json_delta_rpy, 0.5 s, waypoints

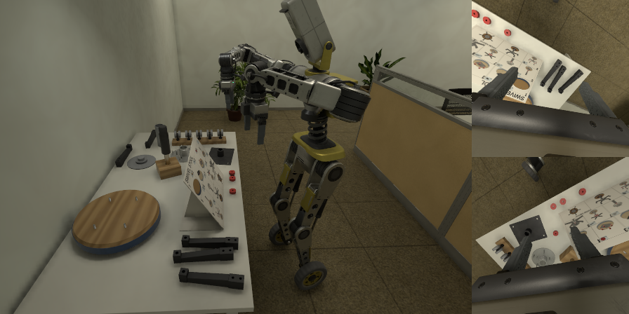R 359 -229 421, -8 5 -100, 50 86 0, 70. L 414 208 458, 0 0 -100, 0 100 0, 110. Base. Camera 741 957 839, -29 -81 -51, -95 33 1

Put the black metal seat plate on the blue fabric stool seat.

{"right": {"position": {"x": -11.7, "y": -74.5, "z": -93.3}, "rotation": {"roll": 2.7, "pitch": 5.0, "yaw": -33.7}, "grip": 0.62}, "left": {"position": {"x": -0.1, "y": -0.1, "z": 0.1}}}
